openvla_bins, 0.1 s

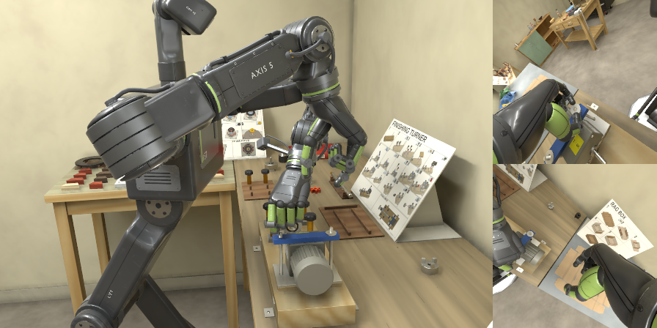R 130 20 723, -30 92 25, 95 26 18, 26, tips 15 18 124, 15 75 126, 7 44 74, -10 40 66, -22 39 60. L 74 147 933, -2 96 28, 44 -24 87, 9, tips 18 -30 107, 18 -63 108, 7 -44 64, -10 -42 57, -22 -41 52. Base. Camera 1407, -5 -95 -29

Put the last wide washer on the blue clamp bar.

128 128 128 128 128 128 70 128 128 128 128 128 128 128 128 128 128 128 128 128 128 128 128 129 128 128 128 129 13 128 128 128 128 128 128 128 128 128 128 128 128 128 128 128 128 128 128
